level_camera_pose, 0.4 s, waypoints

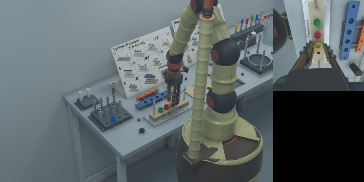R 182 1384 1796, 0 100 0, -59 0 80, 35. Base. Camera 1460, 0 59 81, 100 1 0
R545846699500600500441500580035 B500500500

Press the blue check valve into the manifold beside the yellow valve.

R538828696500600500441500580035
